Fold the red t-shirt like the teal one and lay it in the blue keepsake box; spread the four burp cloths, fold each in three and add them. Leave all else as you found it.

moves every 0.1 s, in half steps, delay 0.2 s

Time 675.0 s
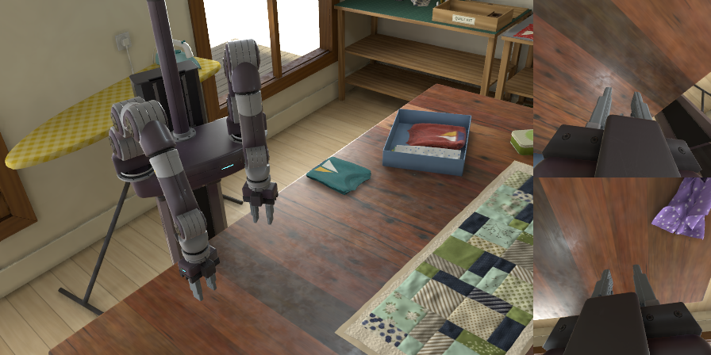C534 R434759492500600501433500426037e410649531 L472755560500600500404500527035e468633585

B514466501
B512469501
B511474501
B509477501
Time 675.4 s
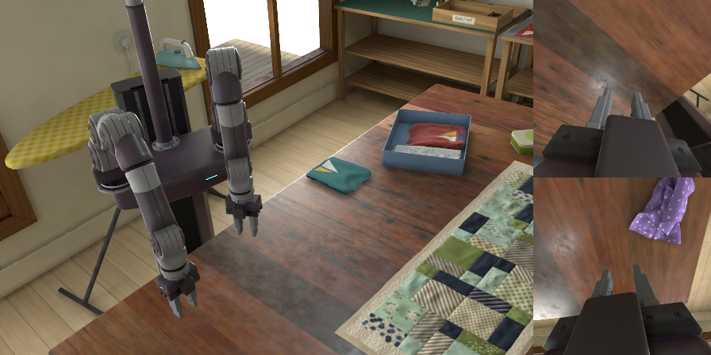C534 R424759480500600501433500425037e400649519 L462755548500600500404500527035e458633573

B508481500
B506485500
B504490500
B502493500
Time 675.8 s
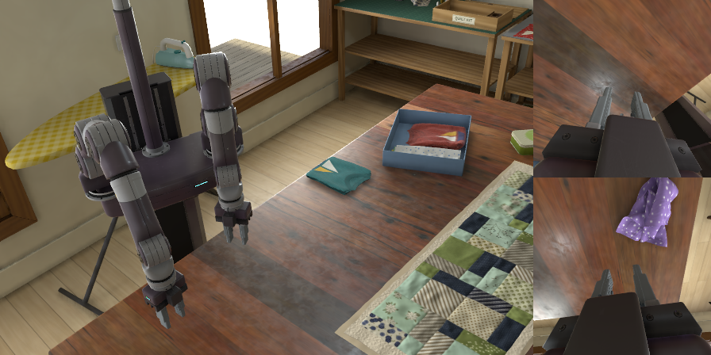C534 R418759473500600501434500425037e394649512 L456755541500600500404500527035e452633566

hold
hold
hold
hold
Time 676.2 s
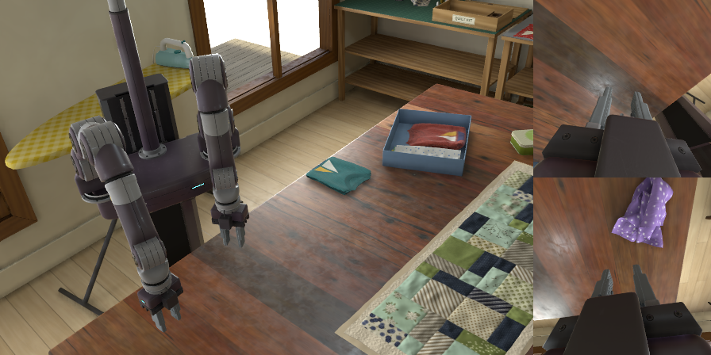C534 R417759472500600500434500425037e393649511 L455755540500600500404500527035e451633565

hold
hold
hold
hold
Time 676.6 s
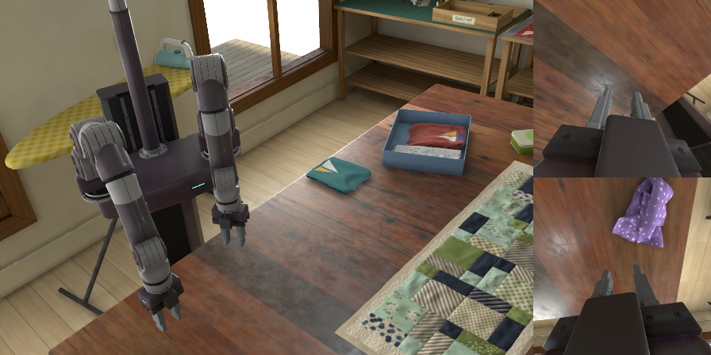C534 R417759472500600500434500425037e393649511 L455755540500600500404500527035e451633565

R510518493500494500497
R519540485500488500500
R523552483500486500500
R523550483497488499500
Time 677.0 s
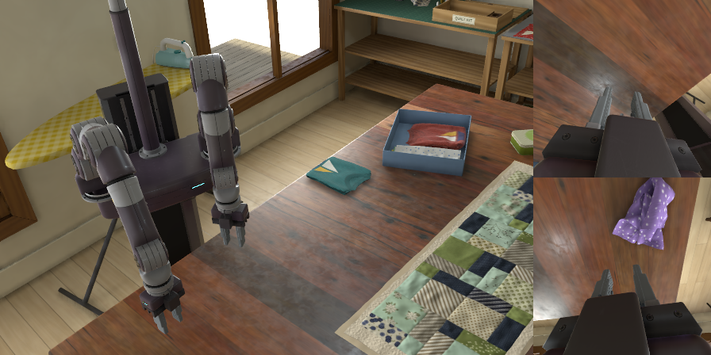C534 R419763470500600501437501423034e395653509 L455755540500600500404500527035e451633565

R519548485497490499500
R517546488497490499496
R514548492497492499500
R510548493499492498500
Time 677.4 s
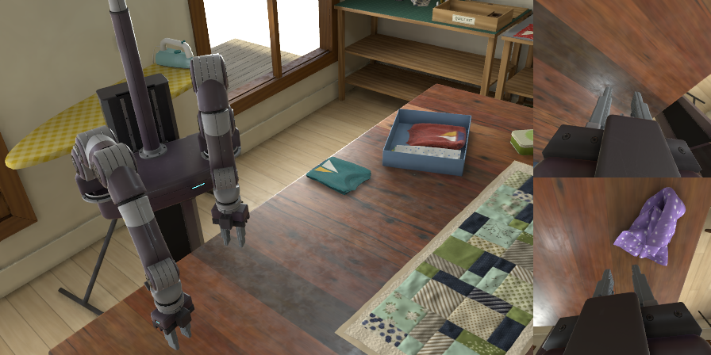C534 R423774467500600500443500418030e399663505 L455755540500600500404500527035e451633565

R506548495500494500500
R505546496500496500500
R505546496497496499500
R503546497497496499500
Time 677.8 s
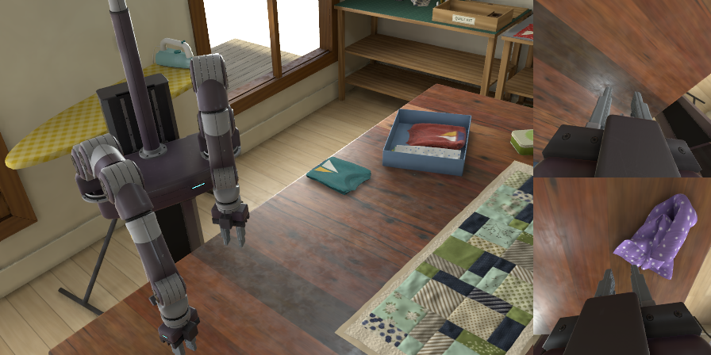C534 R425784465500600501447500415030e401673503 L455755540500600500404500527035e451633565

R502548499
R502544499500498500500
R502526499
hold
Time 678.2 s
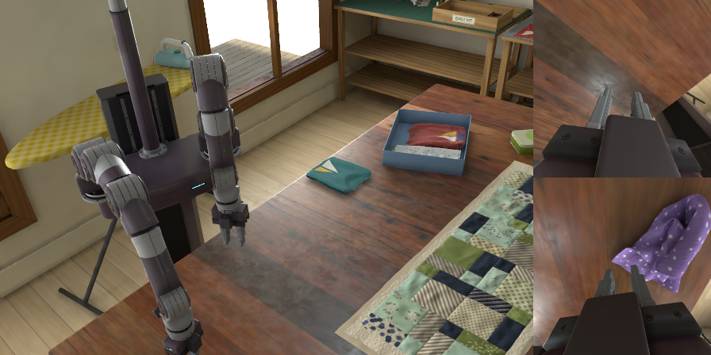C534 R426794465500600500449500414030e402682501 L455755540500600500404500527035e451633565

R498498501
hold
hold
hold
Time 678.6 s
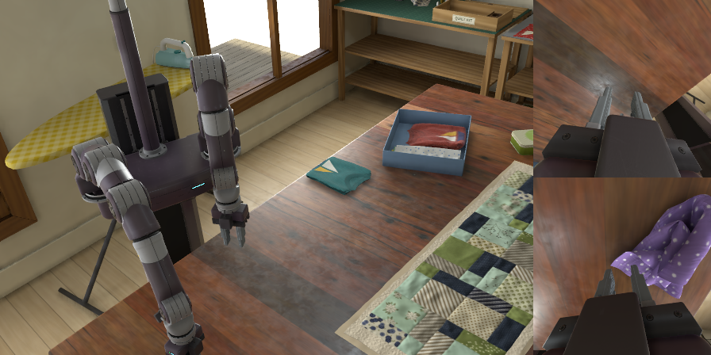C534 R426796464500600500449500414030e402684501 L455755540500600500404500527035e451633565

R500512500
R500526500
R498532501
R498528501
R499522503
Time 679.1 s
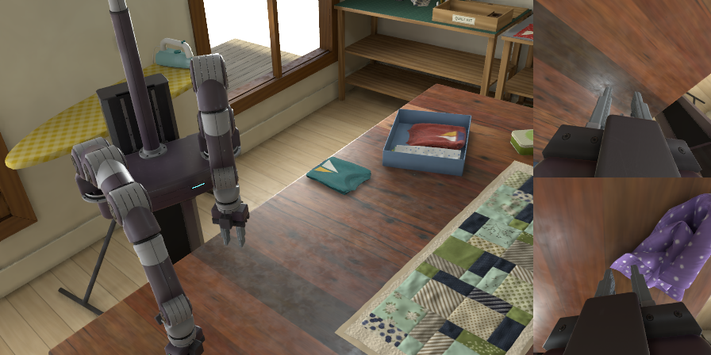C534 R426799464500600500449500414030e402688501 L455755540500600500404500527035e451633565

R499518503
R501516502
R499514503
hold
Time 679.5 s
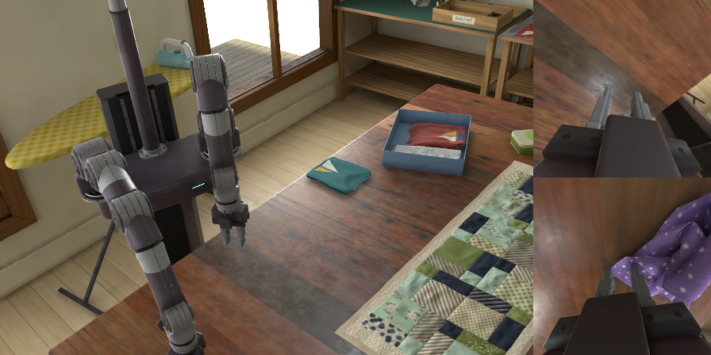C534 R426804464500600500449500414030e402693501 L455755540500600500404500527035e451633565

R499502503500500500497
hold
hold
R499502503
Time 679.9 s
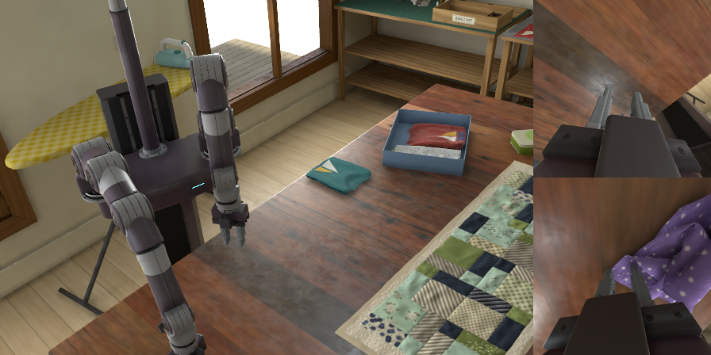C534 R426805464500600500449500414027e402693501 L455755540500600500404500527035e451633565

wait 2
R497502499500500500497
R496502495500500500492
R493502494
R494502496502500499497
R495502498
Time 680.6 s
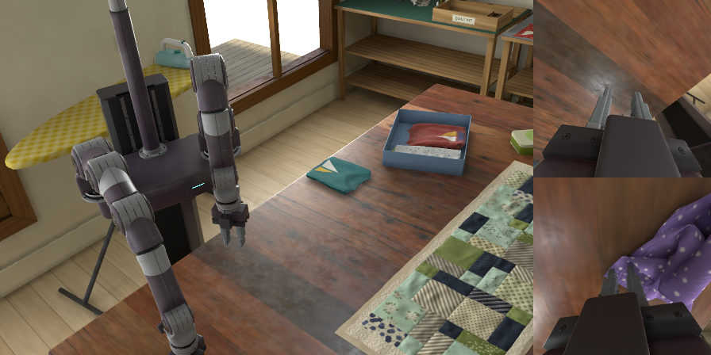C534 R426805463500600500449499414018e402694500 L455755540500600500404500527035e451633565

R496502500500500500496
R495502498
R495502498500500500494
R494502496500500500494
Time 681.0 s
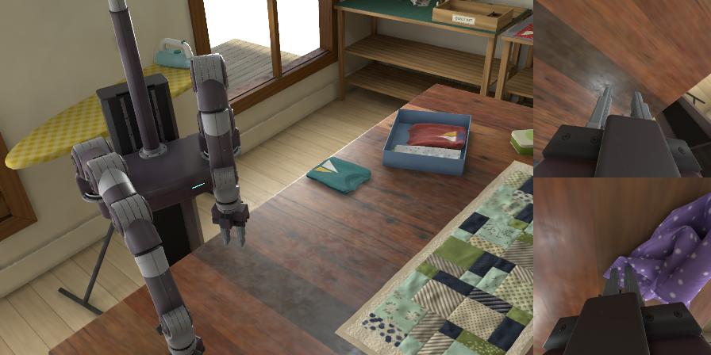C534 R425805462500600500449500414011e401694500 L455755540500600500404500527035e451633565

R495502498
hold
R496502500
hold
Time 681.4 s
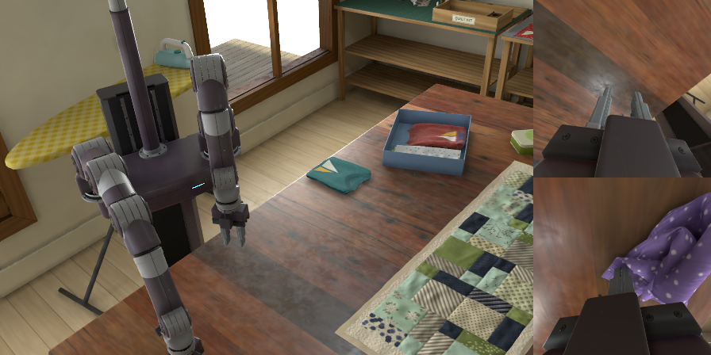C534 R424805461500600500449500414001e401694500 L455755540500600500404500527035e451633565

hold
hold
R500494504500500500507
R501484506498500501511
R501482506
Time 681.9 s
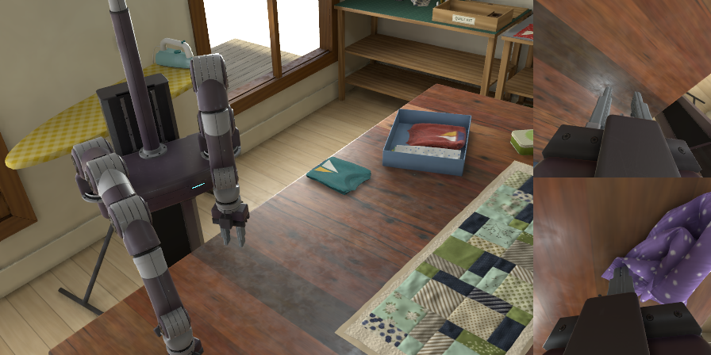C534 R424805461500600500449500414001e401694500 L455755540500600500404500527035e451633565

R501484508498500501511
R502490510499500503500
R505494511497500503511
R508496514
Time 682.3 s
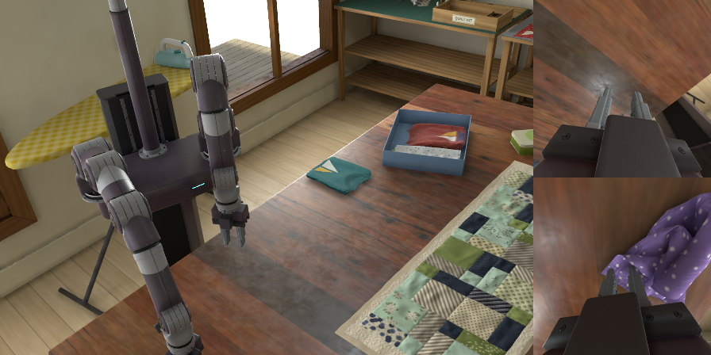C534 R425803462499600498449498414022e402690500 L455755540500600500404500527035e451633565

R508498514496500502510
R506498513
R502498510498500501500
R502502505498500501500
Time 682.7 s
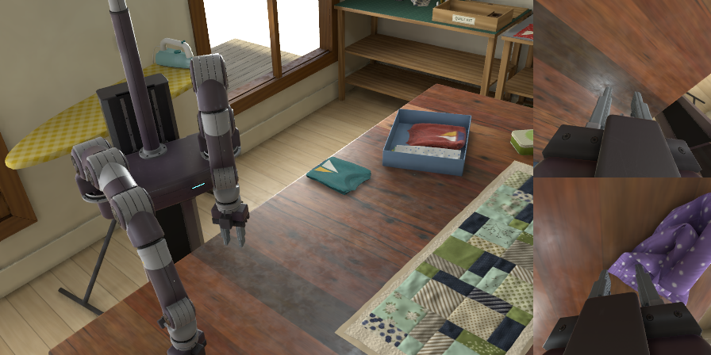C534 R426802465498600496449496414043e404689502 L455755540500600500404500527035e451633565

R501508502
R499516503
R498518501
R499514503
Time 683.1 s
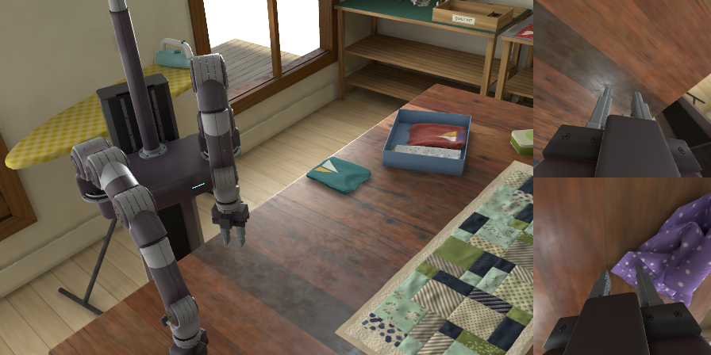C534 R427804465497600496449495414043e404691502 L455755540500600500404500527035e451633565

hold
hold
hold
R497500497500500500496
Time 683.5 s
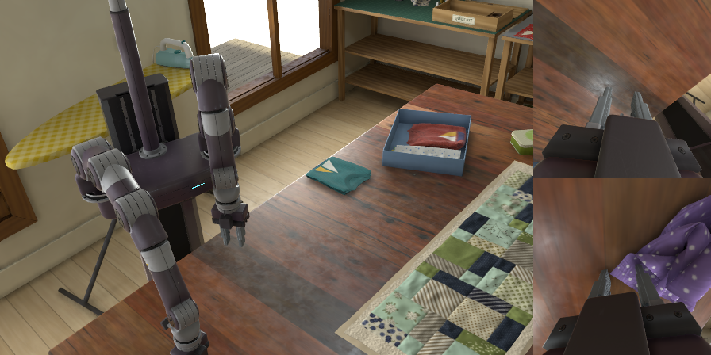C534 R427806465497600495449494414044e404692502 L455755540500600500404500527035e451633565

R495500494500500500491
R495500494
R495502498500500500497
R495502498
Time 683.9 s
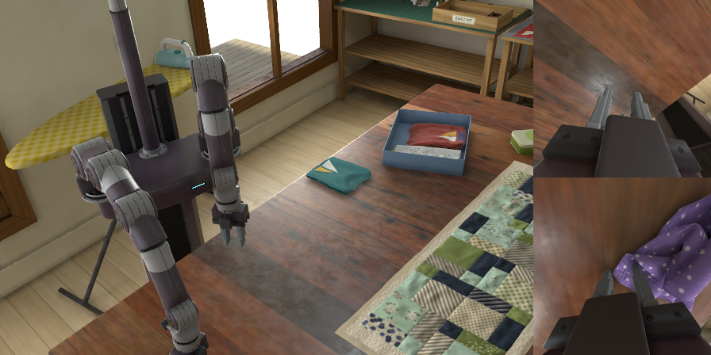C534 R426806464497600495449494414035e404693502 L455755540500600500404500527035e451633565

R495502498500500500496
R495502498
R495502498500500500496
R495502498
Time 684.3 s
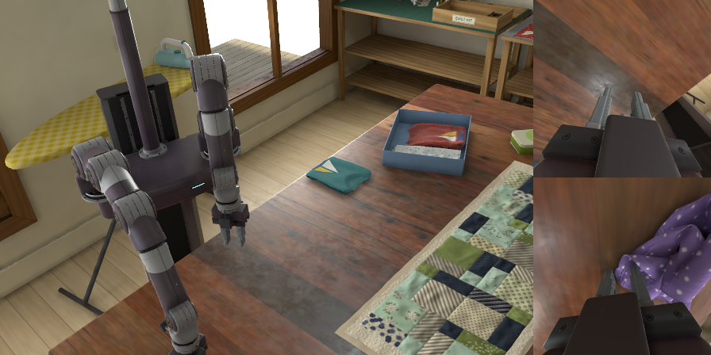C534 R426806463497600495449494414027e403693502 L455755540500600500404500527035e451633565

R495502498502500499497
R495502498
R495502498500500500495
R495502498
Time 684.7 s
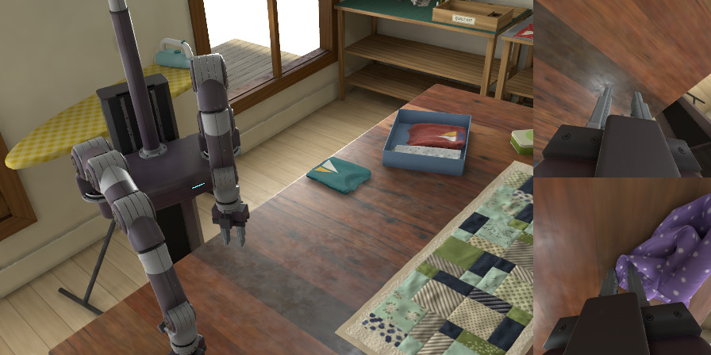C534 R425806462498600495449495414020e403693501 L455755540500600500404500527035e451633565

R496502500500500500497
R495502498
R495502498501500502494
R495502498501500502494
